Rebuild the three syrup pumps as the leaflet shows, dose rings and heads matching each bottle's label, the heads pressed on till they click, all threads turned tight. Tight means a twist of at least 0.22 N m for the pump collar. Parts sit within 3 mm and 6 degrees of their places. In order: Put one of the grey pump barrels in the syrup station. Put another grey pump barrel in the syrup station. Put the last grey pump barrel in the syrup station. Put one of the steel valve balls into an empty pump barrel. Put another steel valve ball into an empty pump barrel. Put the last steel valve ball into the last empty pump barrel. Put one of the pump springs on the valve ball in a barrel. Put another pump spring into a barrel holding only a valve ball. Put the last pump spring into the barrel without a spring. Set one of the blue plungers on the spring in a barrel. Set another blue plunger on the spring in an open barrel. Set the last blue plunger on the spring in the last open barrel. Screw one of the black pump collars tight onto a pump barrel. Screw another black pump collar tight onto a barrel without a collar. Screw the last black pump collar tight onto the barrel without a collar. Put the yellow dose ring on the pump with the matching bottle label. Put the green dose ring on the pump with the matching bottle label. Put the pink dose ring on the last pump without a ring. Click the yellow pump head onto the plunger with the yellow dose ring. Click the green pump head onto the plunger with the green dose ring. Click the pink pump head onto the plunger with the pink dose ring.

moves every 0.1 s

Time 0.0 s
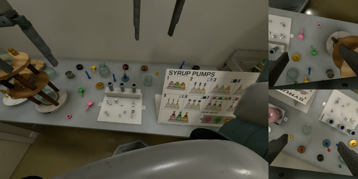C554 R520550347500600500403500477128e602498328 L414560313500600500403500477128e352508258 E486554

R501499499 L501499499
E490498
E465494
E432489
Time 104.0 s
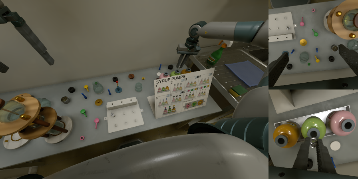C556 R589632391500600500401500515018e635543322 L412559311500600500403500475128e351508254 E485555

R499502494
R498506489
R499509489
R499510492
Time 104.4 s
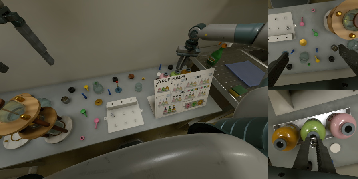C556 R589635388500600500401500515018e636544321 L412559311500600500403500475128e351508254 E485555

R500509496
R499508498
hold
hold
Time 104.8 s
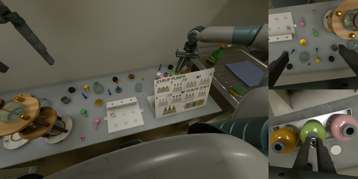C556 R589637388500600500401500515018e636545321 L412559311500600500403500475128e351508254 E485555

hold
R500499498
hold
hold
R500502499e497498503
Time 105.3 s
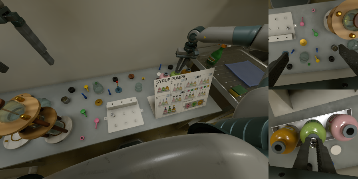C556 R589638388500600500401500515018e636545321 L412559311500600500403500475128e351508254 E485555

R500504499
R500504499
R500503499
hold
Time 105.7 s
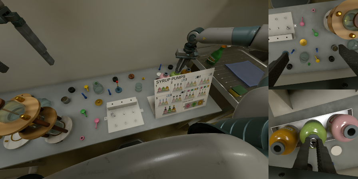C556 R589639388500600500401500515018e636545321 L412559311500600500403500475128e351508254 E485555

hold
hold
R499498499501500500511
hold
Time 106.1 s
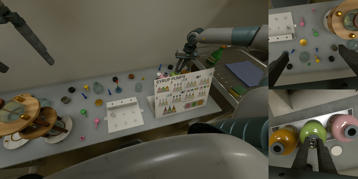C556 R589640388500600500401500515029e636545321 L412559311500600500403500475128e350508254 E485555

hold
hold
R499497498500499500508
R492487494500497500500
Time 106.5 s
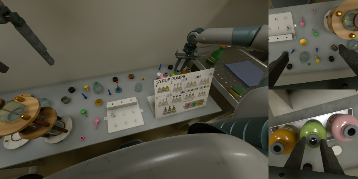C556 R589639388500600500401500515037e636545321 L412559311500600500403500475128e350508254 E485555

R482476488500494500500
R467475478500491500500
R454481470500488500500e491490508
R446490465500487500500e486490513
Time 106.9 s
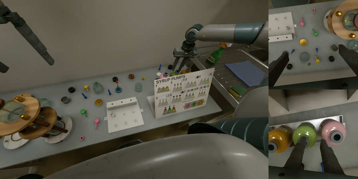C556 R580633382500600501400500506037e636543321 L412559311500600500403500475128e350508254 E485555

R442495464500486500500e482491517
R441499462499486500500e477493521
R441500462499486500500e474492523
R442500462499486500500
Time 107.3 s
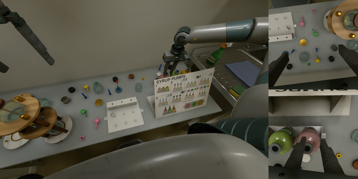C556 R560632370501600501401501489037e629539327 L412559311500600500403500475128e351508254 E485555

R442499462499486501500
R442500462499485501500
R441501462500485501500e458495529
R441503463500485500500e451495531
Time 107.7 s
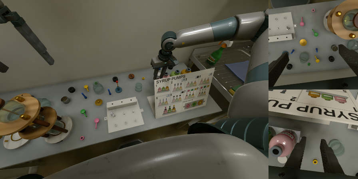C556 R542632359500600500403500474037e617537337 L412559311500600500403500475128e351507254 E485555

R442505463500486500500e448495530
R442508463499486501500e443501529
R443509463499486501500e441503527
R443511463500486501500e438505525
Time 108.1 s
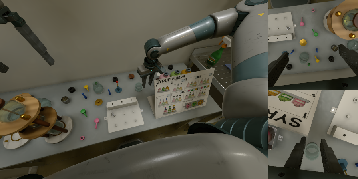C556 R522634347501600500409501458037e599536347 L412559311500600500403500475128e351507254 E485555

R444514463500486501500
R444516464500486501500
R444516464500486501500
R444517464500486500500e428515513
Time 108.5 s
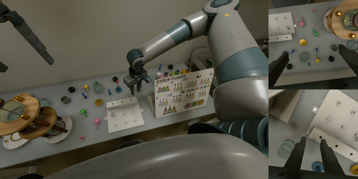C556 R501639334500600500418500442037e576539354 L412559311500600500403500475128e351507254 E485555

R444517464500486500500e428515509
R444517464500485501500e429516504
R445518464500485501500e429517499
R446519464500486501500
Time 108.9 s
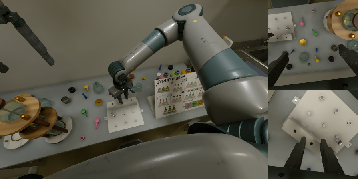C556 R481646322501600500430501429037e551545356 L412560311500600500403500475128e351508254 E485555

R447520466500486501500
R453522469500487501500
R462524475500489501500
R476525483500492501500
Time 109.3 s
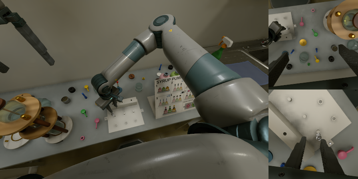C556 R466653313501600500440501420037e530553353 L413560311500600500403500475128e351508255 E485555

R488524491
R496517497500498501500
hold
R501502499
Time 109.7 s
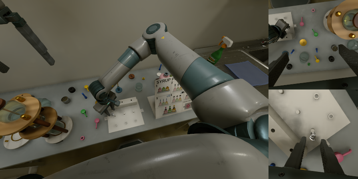C556 R461661310500600500445500417037e526558352 L413560311500600500403500475128e351507255 E485555

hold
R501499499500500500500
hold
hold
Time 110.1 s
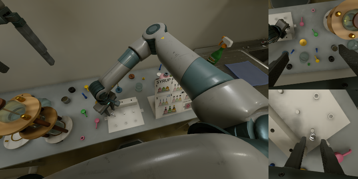C556 R461661310500600500445500417037e526558352 L413560311500600500403500475128e351508255 E485555

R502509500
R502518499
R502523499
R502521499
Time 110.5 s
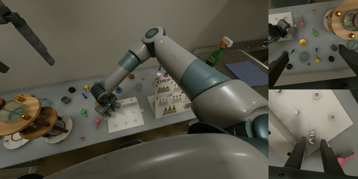C556 R461666310500600500445500417037e525562352 L413560311500600500403500475128e351508255 E485555

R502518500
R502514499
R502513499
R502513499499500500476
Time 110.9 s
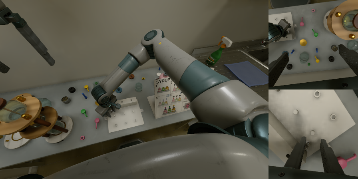C555 R461668311500600502445502417037e524564352 L412560311500600500403500475128e351508256 E485555

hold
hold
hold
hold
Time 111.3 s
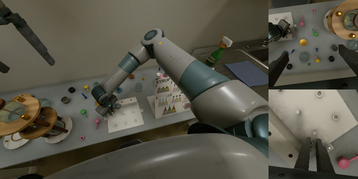C555 R461668311500600503444503417014e524563352 L412560311500600500403500475128e351508255 E485555

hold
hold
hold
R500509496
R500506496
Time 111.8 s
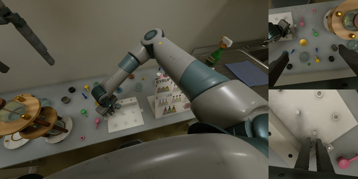C555 R461668312500600503444503417014e524563352 L412560311500600500403500475128e351508255 E485555

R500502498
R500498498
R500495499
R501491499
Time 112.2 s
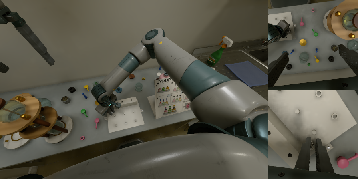C556 R461668311500600501445501417013e525563352 L412560311500600500403500475128e351508255 E485555

R502486499
R502484499499500500524
R501484499
R501486499e499489500
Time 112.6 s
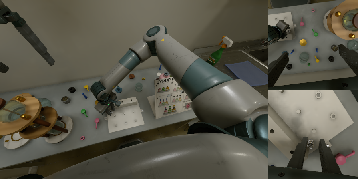C556 R461663311500600500445500417030e526560352 L413559311500600500403500475128e351507255 E485555

R501491499
R501495499
R501498499
hold
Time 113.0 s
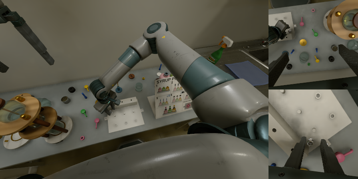C556 R461660311500600500445500417037e526557352 L413559311500600500403500475128e351507255 E485555

hold
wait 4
R503500499
hold
hold
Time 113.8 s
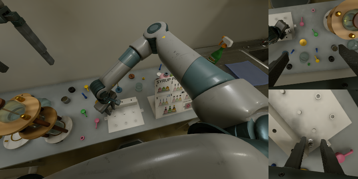C556 R462660311500600500445500417037e527557352 L413559311500600500403500475128e351507255 E485555

hold
R501500500
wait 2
R499499501500511500500
R498499503500523500500
R496499505500534500500
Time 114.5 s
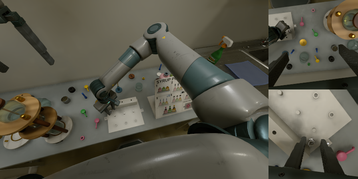C556 R461661312500600500436500423037e527558352 L413559311500600500403500475128e351507255 E485555

R495499505501539500500
R495498505501538500500
R496498505500535500500
R497499504500530501500
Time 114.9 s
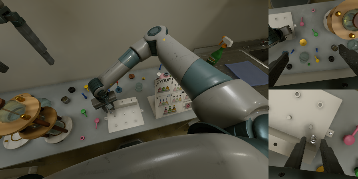C556 R459660313500600500409500458037e527561352 L413559311500600500403500475128e351507255 E485555

R498499503500525501500
R499499502500516500500
R500499501500508500500
hold
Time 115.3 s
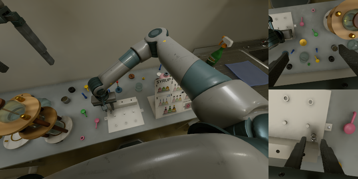C556 R458660315500600500402500479037e528563352 L413559311500600500403500475128e351507254 E485555

hold
hold
R501509499
R501519499e497511498
R501524499
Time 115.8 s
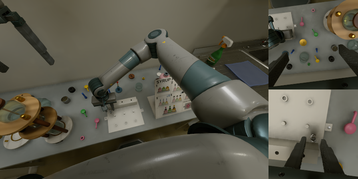C556 R458663315500600500402500480037e528564352 L413559311500600500403500475128e351507255 E485555

R500522500
R501518500
R501514499
R501508499
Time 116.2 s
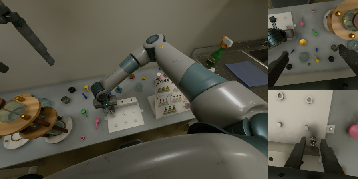C556 R458670315500600500402500480037e527569351 L413560311500600500403500475128e351507255 E485555

hold
hold
hold
R501499499500500500476
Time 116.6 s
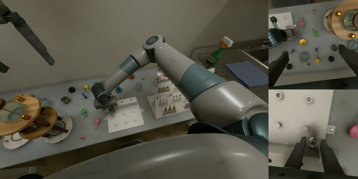C556 R458671315500600500402500480037e527570351 L413560311500600500403500475128e351508255 E485555

hold
hold
hold
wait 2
R501485499
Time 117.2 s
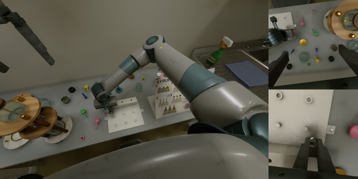C556 R458671314500600500402500480017e527569351 L413560311500600500403500475128e351507255 E485555

R502469500
R503451501
R505441502
R512437506
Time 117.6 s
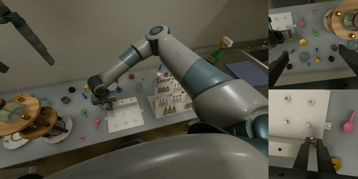C556 R459655315500600500402500480017e529560353 L413560311500600500403500475128e351508255 E485555

R520439511
R532447519
R541458526e552466508
R550471531
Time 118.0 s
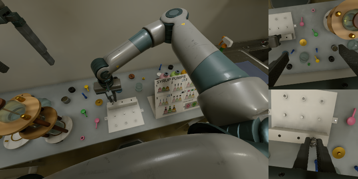C556 R470638322500600500402500480017e541547355 L413560311500600500403500475128e351508255 E485555

R554481534
R556488535
R557491536
R557492536e566493494
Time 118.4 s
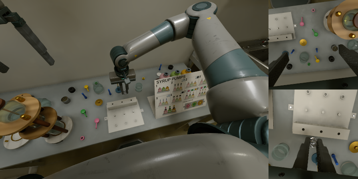C556 R488634334500600499402500480017e564542356 L412560311500600500403500475128e351508254 E485555

R557493537e564492490
R557493537
R557493536
R557492536
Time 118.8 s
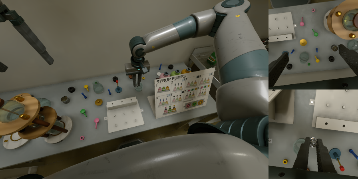C556 R507630347500600499402499480017e586539352 L412559311500600500403500475128e351507254 E485555

R557493536
R557493537e552499479
R557493537e548499478
R557492536e545499477
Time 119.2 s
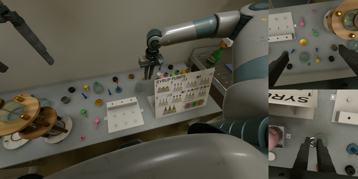C556 R526629360500600499402499480017e605540344 L412559311500600500403500475128e351508254 E485555

R557493536e541501477
R556493536
R556493537
R556494536
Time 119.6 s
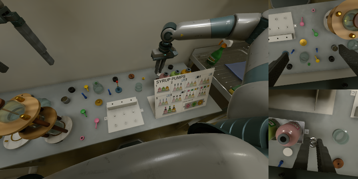C556 R546627372500600499402499480017e619541336 L412559311500600500403500475128e351508254 E485555

R556496536
R550501532e519505486
R542507527e512505491
R527514517e507506495
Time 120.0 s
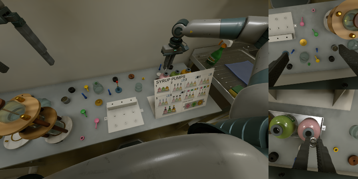C556 R562628383500600499402499480017e626543330 L412560311500600500403500475128e350508254 E485555

R515519509e501508500
R505515503
hold
hold
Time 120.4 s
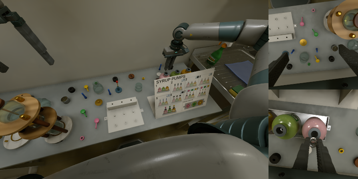C556 R565633385500600500402500480017e627545330 L412559311500600500403500475128e351508254 E485555

hold
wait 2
R499498498
hold
hold
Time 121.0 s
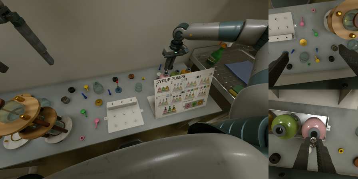C556 R564632384500600500402500480017e627545330 L412559311500600500403500475128e351508254 E485555

R499498499
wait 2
R501502494
R502506490
R502509489
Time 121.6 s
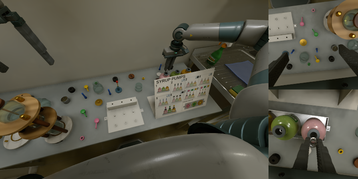C556 R564633384500600500402500480017e628545330 L412559311500600500403500475128e351508254 E485555

R501510492
R501510495
R501509498
hold
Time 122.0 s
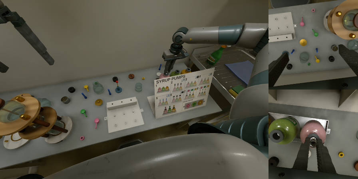C556 R565637381500600500402500480017e628547329 L412559311500600500403500475128e351508254 E485555

hold
hold
hold
R499502498
R499504498
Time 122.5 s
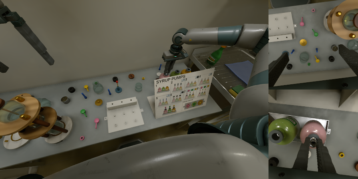C556 R565638381500600500402500480017e628547329 L412559311500600500403500475128e351508254 E485555

R500505498
R500503499
hold
hold
R500499499
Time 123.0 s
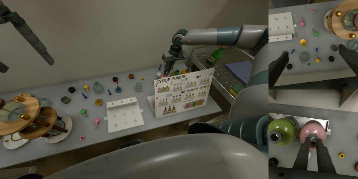C555 R565639382500600500402500480017e628547330 L412559311500600500403500475128e351508255 E485555

R500496499
R500496500
R500496500
R499497499
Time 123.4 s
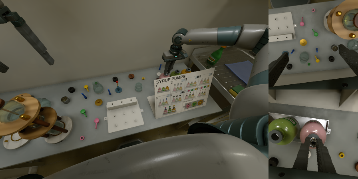C556 R565638381500600500402500480017e628547329 L412559311500600500403500475128e351508254 E485555

R499498498
R500499497
R501499498
R502499499
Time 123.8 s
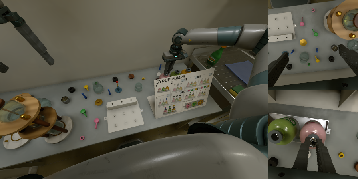C556 R565638381500600500402500480017e628547329 L412559311500600500403500475128e351508254 E485555

R501499500
hold
hold
R499500499
R499502499
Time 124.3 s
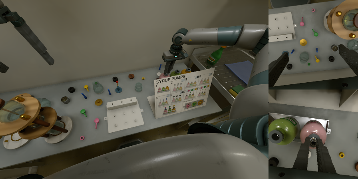C556 R565638381500600500402500480017e628547329 L412559311500600500403500475128e351508254 E485555

R499503499
R500503499
hold
hold
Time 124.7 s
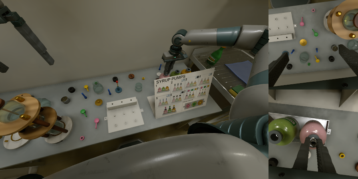C556 R565639382500600500402500480017e628548330 L412559311500600500403500475128e351508254 E485555

hold
R500499498501500500511
hold
hold
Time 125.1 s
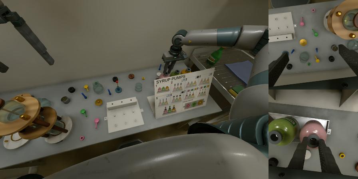C556 R565639381500600500402500480028e628548329 L412559311500600500403500475128e351508254 E485555

R500499499
R500497501
R500489510
R501481522502500501500
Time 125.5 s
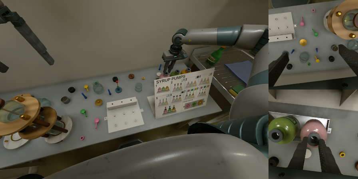C556 R565638383500600500402500480028e628548330 L412559311500600500403500475128e351508254 E485555

R501484540503500501500e484494513
R501495555505500501500e476498519
R501506564505500501500e469504524
R502512568506500501500e465510526
